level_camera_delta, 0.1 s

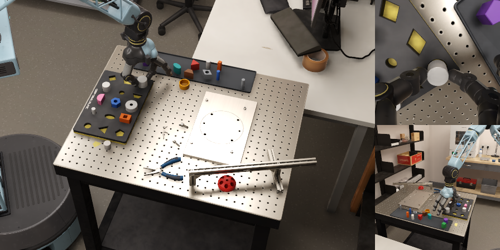R -149 1453 1444, 2 100 2, 82 -3 56, 30, tips 0 -27 176, 30 95 177, 0 26 178, -30 95 176. Base. Camera 2383, 1 76 64, 100 -1 0

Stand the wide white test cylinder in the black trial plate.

R500507500500500500485t500508498i500500500m500488496r500501500 B500500500
